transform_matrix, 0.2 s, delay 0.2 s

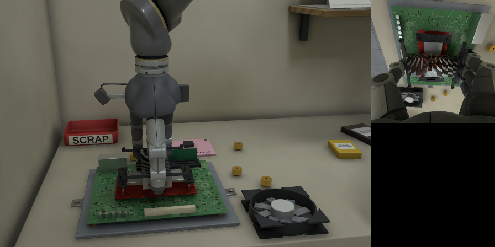R 610 170 77, 1 0 -100, 65 -76 0, 121, tips 0 -75 176, 30 68 178, 0 69 178, -30 68 178. Base. Camera 202 707 398, 50 -80 -34, -85 -53 0
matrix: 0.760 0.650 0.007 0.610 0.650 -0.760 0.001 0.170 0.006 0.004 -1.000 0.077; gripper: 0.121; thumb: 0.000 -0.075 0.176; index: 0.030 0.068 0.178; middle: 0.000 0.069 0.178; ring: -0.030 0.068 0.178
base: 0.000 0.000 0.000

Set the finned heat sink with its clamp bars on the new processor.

matrix: 0.760 0.650 0.006 0.610 0.650 -0.760 0.001 0.170 0.005 0.004 -1.000 0.074; gripper: 0.106; thumb: 0.000 -0.068 0.177; index: 0.030 0.064 0.178; middle: 0.000 0.065 0.178; ring: -0.030 0.064 0.178
